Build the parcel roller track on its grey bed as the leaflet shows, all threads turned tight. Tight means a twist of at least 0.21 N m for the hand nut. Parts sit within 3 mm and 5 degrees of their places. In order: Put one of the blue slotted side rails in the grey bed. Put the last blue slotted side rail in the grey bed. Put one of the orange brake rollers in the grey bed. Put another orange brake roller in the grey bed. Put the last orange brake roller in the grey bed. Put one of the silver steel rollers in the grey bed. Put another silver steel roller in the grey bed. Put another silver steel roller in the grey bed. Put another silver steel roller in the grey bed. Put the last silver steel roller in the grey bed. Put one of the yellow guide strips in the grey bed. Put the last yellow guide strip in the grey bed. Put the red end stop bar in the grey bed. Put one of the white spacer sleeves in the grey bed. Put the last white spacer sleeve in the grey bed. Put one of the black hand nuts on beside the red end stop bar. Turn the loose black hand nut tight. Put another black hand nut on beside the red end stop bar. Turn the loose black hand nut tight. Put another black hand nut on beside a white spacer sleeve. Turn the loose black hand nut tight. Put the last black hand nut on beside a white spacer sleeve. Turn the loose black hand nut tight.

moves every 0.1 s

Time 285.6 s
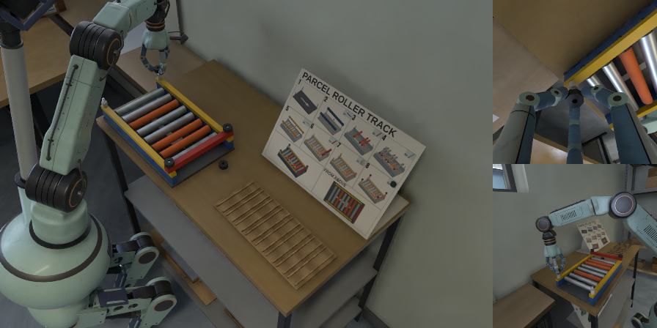C547 R428747584494599490453488412024t500480646i518510646m482510646e408672508

R499506500t500507497i492497496m507495496
R499506500t500508497i491496496m508495496
R499504500m509495496
R499502500i490496496m508495496
R499500500
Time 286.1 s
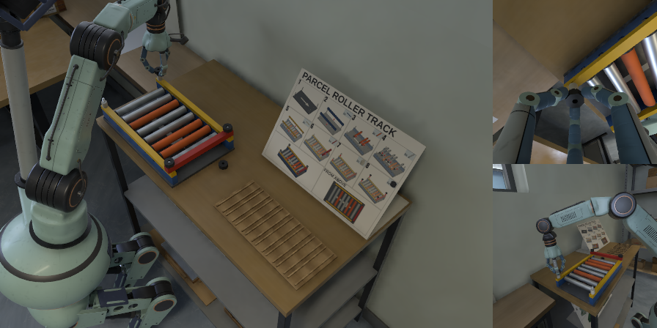C547 R428748584494599490453488412024t500480646i518510646m483510646e408673508

hold
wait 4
R496501499505500495500t500504498i495498498m504497498
R494501499509500492500t500501500i499500500m501500500
R495501499507500494500t500498500i501501500m498501500
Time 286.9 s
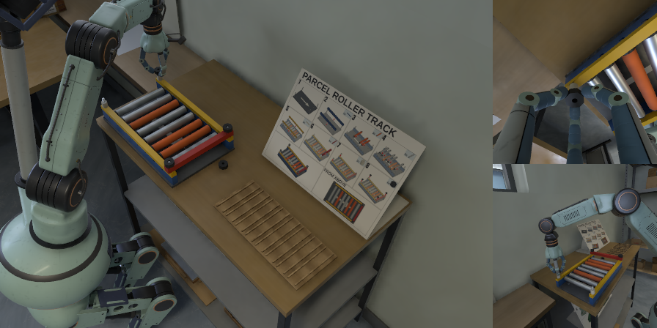C547 R428748584500600497453497412025t500478646i519509646m483510645e406669504

R497501500503500498500t500497500i502503500m496503501
Rt500496499i504503499m494503500
Rt500495500i504503500m495503501
hold
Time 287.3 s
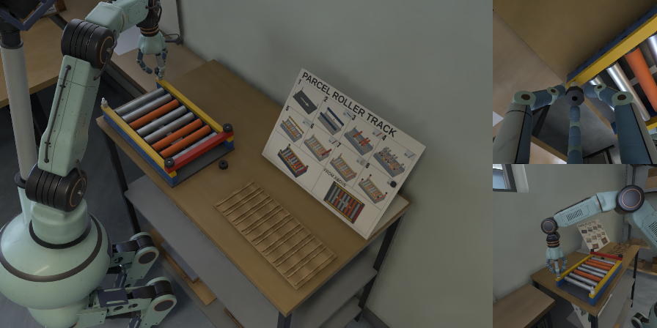C547 R427749584502600499453500412036t500474646i523513646m478513646e406667502

Rt500508501i493496501m506496501
R500501500500502500500t500511500i490494500m509495500
R500500500500511500500t500504499i497498499m502499499
R500500501500533500500t500505497i494496496m506497497
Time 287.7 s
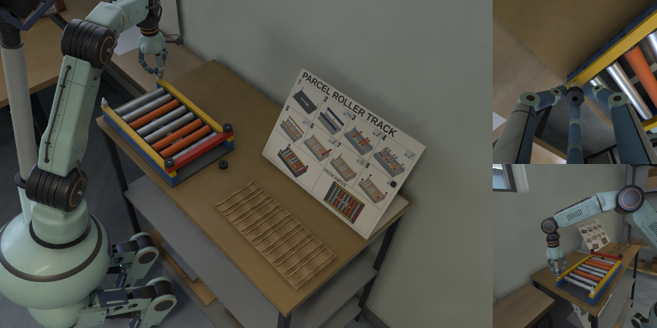C547 R427749584502600499447500415027t500478648i519511648m483510647e406667502

R500501501500551500500t500510494i487493492m511494493
R501500501500558500500t500514493i482491490m516491491
R501500500500559500500m513492492
R501500500500560500500
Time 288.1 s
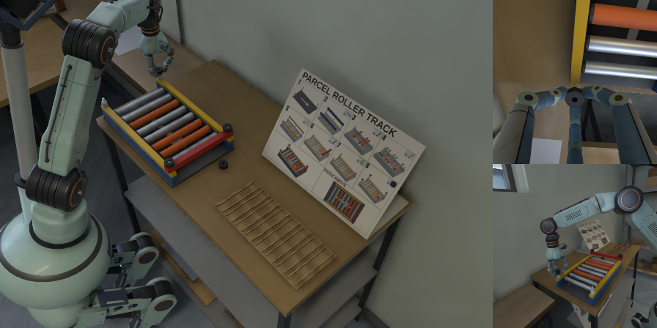C547 R427749585501600499402501482023t500479646i518510645m486508644e406668503

R501499500500559500500i484491492
R501499499500559500500i485491492
R501499499500560500500
R500499499500560500500
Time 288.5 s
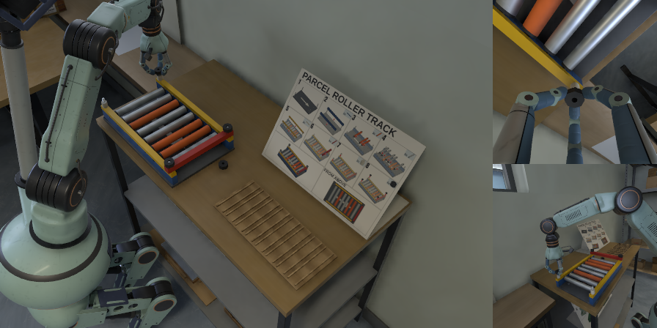C547 R428749585501600499424502566023t500479646i517510645m485508644e406668503

R500499499500559500500
R500499498500560501500
R500499498500560501500
R499499499500560500500m515493492
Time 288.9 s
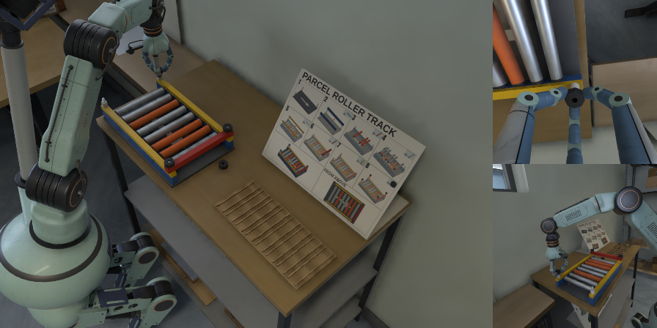C547 R429749584500600499504501600023t500479645i517511645m485508644e407668503

R499499499500559500500
R498499499500560500500t500512495i487490493
R498499499500560500500
R498499499500560500500
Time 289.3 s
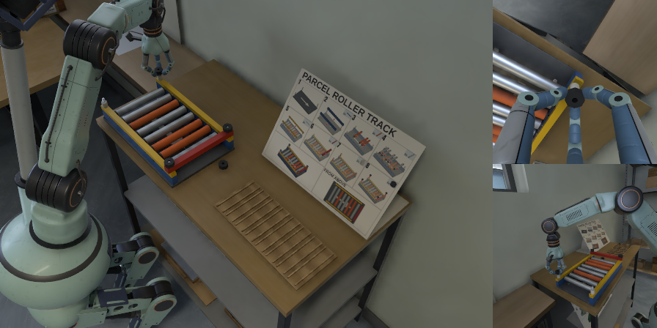C547 R429749584500600499580500560023t500480645i517511645m485509644e407668502

R498499500500560500500
R497499500501560500500i486489492m515491491
R497499500501560500500
R498499501500560500500
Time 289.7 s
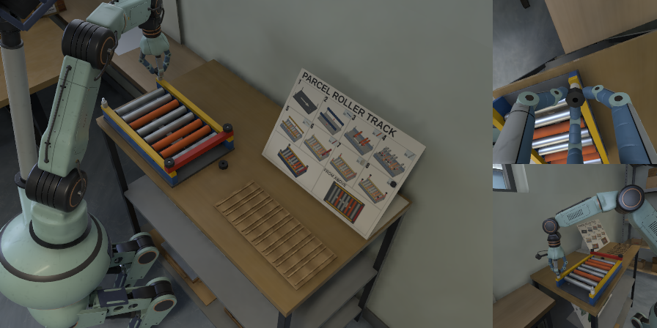C547 R428749583501600500597500474023t500480645i518511646m485509644e406667501

R498499501500560500500
R498499501500560500500
R498499501500558500500
R498499502500553500500
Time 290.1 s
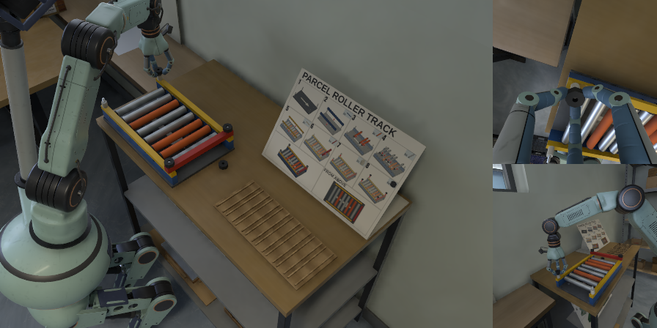C547 R427749583501600500541499409023t500480646i518510646m486509644e406667501

R499499501500543500500
R500499501500524500500
Rt500511495i484491492m513492492
Rt500507497i489494495m508494495
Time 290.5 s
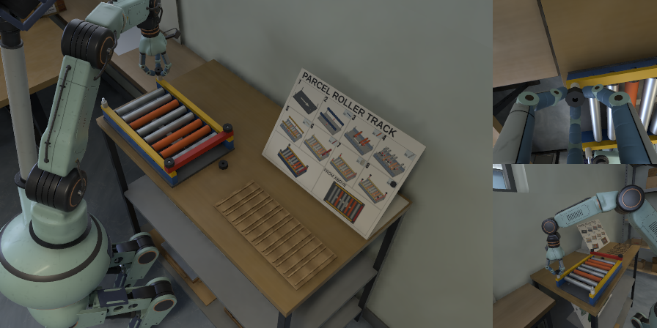C547 R427749584501600500501500400023t500480646i519510646m486509644e406667502

hold
Rt500504498i493495497m506496497
R500500500500497500500t500501499i498499499m502499499
R500500500500489500500t500499500i501500500m499501500
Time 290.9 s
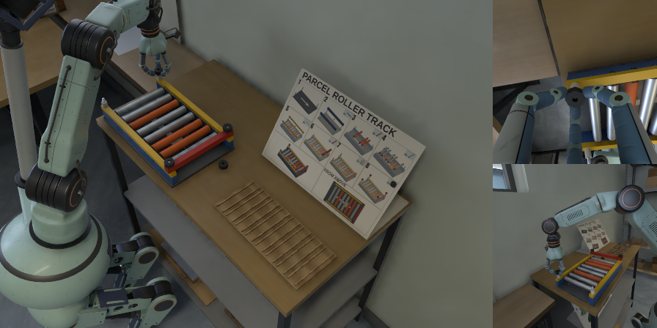C547 R427749583501600500503500400024t500479646i519511646m485509645e406667502

R501499500500468500500t500497500i503501500m498502500
R501500500500449500500t500496500i504501500m497502500
R501500500500442500500
R501500500500441500500m497502500
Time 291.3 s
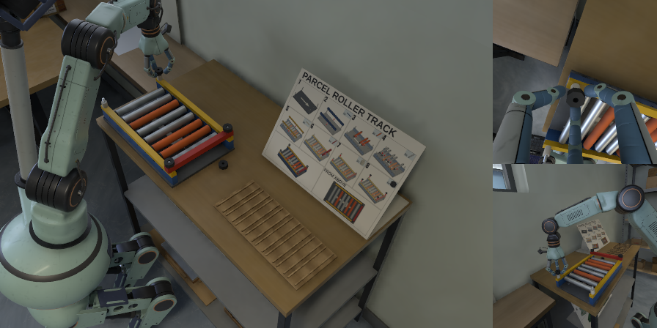C547 R427749584501600500563499423032t500475646i522512646m482511645e406667502

R502500500500440500500t500499500i501501500m496502501
R502500500500440500500t500498500m495502501
R501500500500440500500t500498501m496502502
R501500500500441500500i501501500m497501501
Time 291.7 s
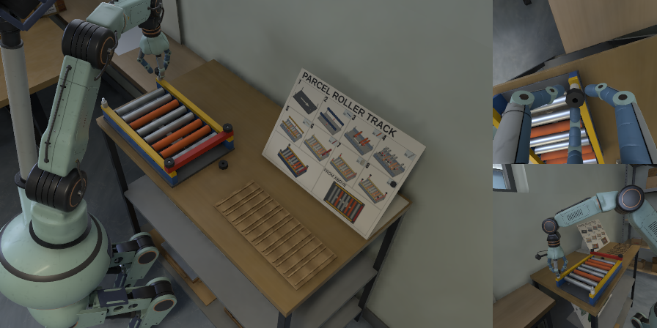C547 R428749584501600500600499501037t500473646i523513646m478513646e406667502

R501500501500440500500
R500501501500439500500
R500501501500441500500
R500500501500441500500
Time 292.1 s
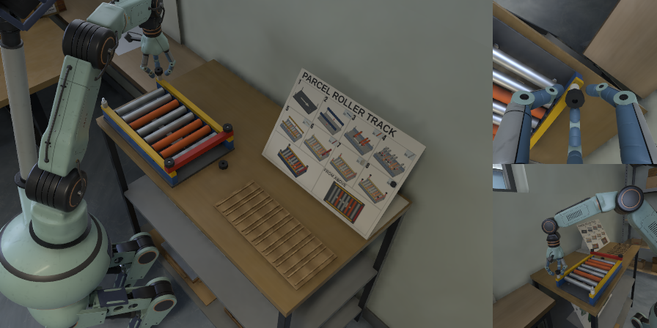C547 R428749584500600500561500579039t500472647i524514646m476514646e406668502

R500500502500441500500
R500500501499440500500
R499500501499440500500
R499499501500441500500
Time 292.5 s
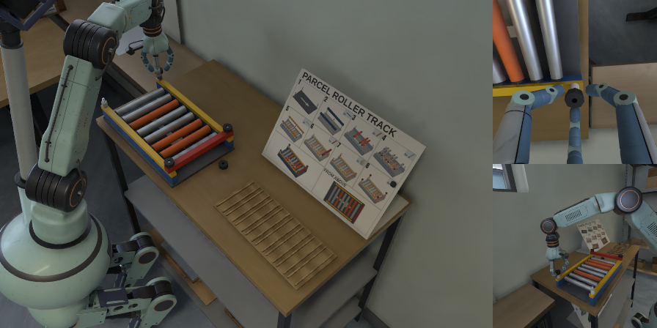C547 R428749584500600499476501597039t500472647i524514646m476514646e406668503

R499500500500441500500
R499500500500440500500
R498500500500440500500
R498500500500440500500
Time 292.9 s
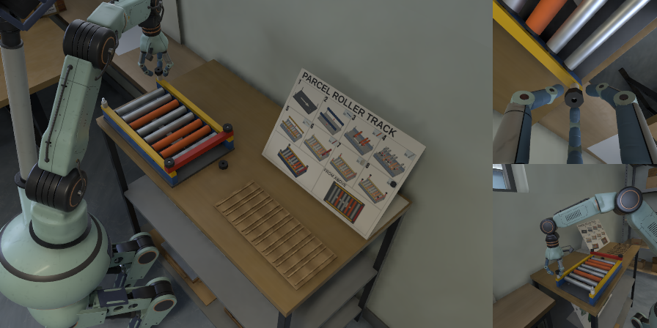C547 R428749585501600498409501542039t500472647i524514646m476514646e406668503

R499500499500441500500
R499500499500441500500
R499499499500440500500
R499500499500441500500
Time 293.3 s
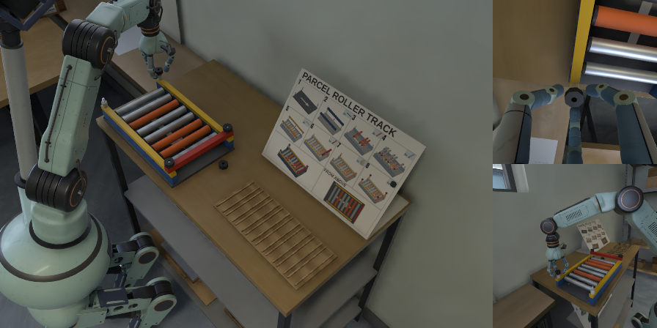C547 R427749584502600499410501455039t500472647i524514646m476514646e406668503

R500500499500444500500
R500500499500452500500
R500500499500473500500
R500500500500492500500
